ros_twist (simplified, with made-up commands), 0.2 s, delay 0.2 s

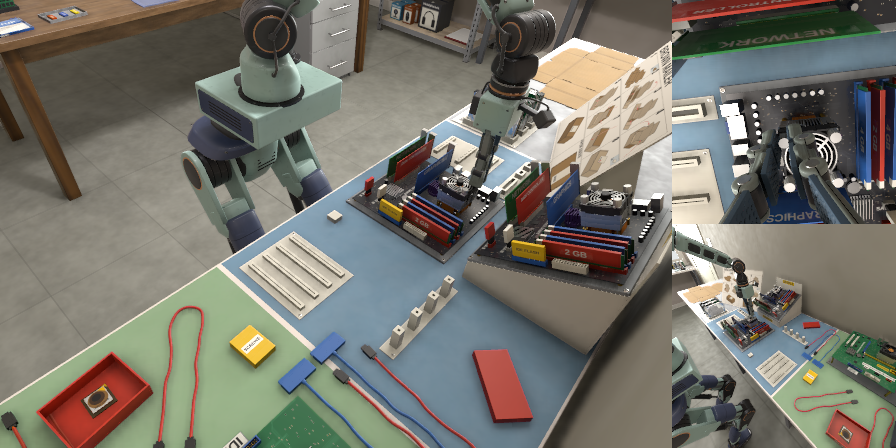R 504 135 94, 1 1 -100, 15 -99 -1, 10. Base. Camera 771 -612 630, -47 55 -69, 73 68 5

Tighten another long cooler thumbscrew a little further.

twist: {linear: {x: 0.000, y: 0.000, z: 0.000}, angular: {x: 0.00, y: 0.02, z: 0.01}}
gripper: {position: 0.000}
cmd_vel: {linear: {x: 0.000, y: 0.000}, angular: {z: 0.00}}
